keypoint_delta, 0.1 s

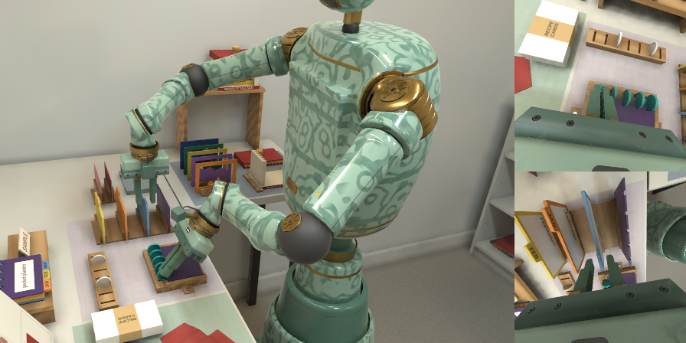R -236 638 1091, -1 100 0, 92 1 40, 24. L -152 703 893, -59 77 -26, -40 0 92, 3. Base. Camera 1546, 3 44 90, 100 -8 0

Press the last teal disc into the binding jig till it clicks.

R500496500517501507483501492 L500502500494501512505501488 B500500500
